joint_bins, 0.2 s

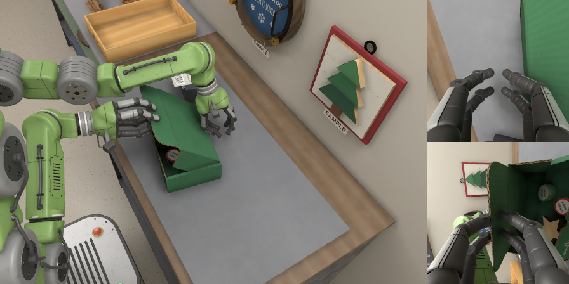R joints -66 -40 43 114 74 100 31, 414 -40 219, 97 -19 -18, -18 4 -98, 1, tips 19 -9 148, 18 9 147, -18 9 147, -18 -9 148. L joints -21 17 52 35 46 -106 35, 615 -65 76, 18 -29 -94, -91 32 -28, 13, tips 18 15 146, 18 -14 147, -18 -14 146, -18 14 147. Torso joints 674. Base. Camera 225 -621 904, 33 51 -80, 86 -51 3

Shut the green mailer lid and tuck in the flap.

122 132 107 114 94 115 171 0 128 141 120 128 110 117 128 110 117 128 147 116 128 128 128 128 128 128 128 28 128 128 128 128 128 128 128 128 128 128 128 128 128 128 128 128
